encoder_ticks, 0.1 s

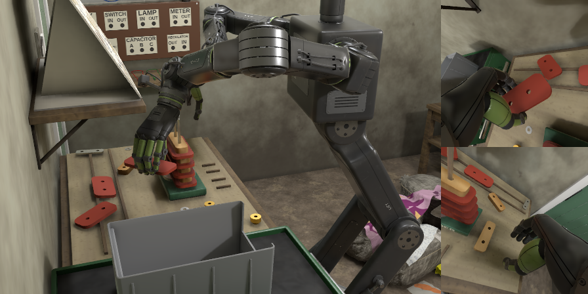R joints 97 46 -103 133 51 -78 92, 416 -117 130, 1 3 -100, 100 5 1, 44, tips 15 17 124, 21 77 126, 4 76 125, -12 77 122, -28 79 109. L joints 112 36 -120 105 69 -87 119, 519 229 142, 0 1 -100, -64 -76 -1, 52, tips 15 -15 124, 21 -81 126, 4 -81 125, -13 -81 122, -27 -85 110. Torso joints 466. Base. Camera 493 1281 630, -12 -91 -40, -99 13 -1
3157,2568,882,3565,2625,1161,3094,44,15,17,124,21,77,126,4,76,125,-12,77,122,-28,79,109,3320,2458,685,3243,2836,1056,3399,52,15,-15,124,21,-81,126,4,-81,125,-13,-81,122,-27,-85,110,466,0,0,2048

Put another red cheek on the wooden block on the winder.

3165,2608,848,3596,2604,1147,3105,44,15,17,124,21,76,126,4,77,125,-12,77,122,-27,79,109,3369,2458,695,3290,2854,1077,3334,36,16,-26,123,21,-75,125,4,-78,125,-12,-80,122,-27,-85,110,465,0,0,2048
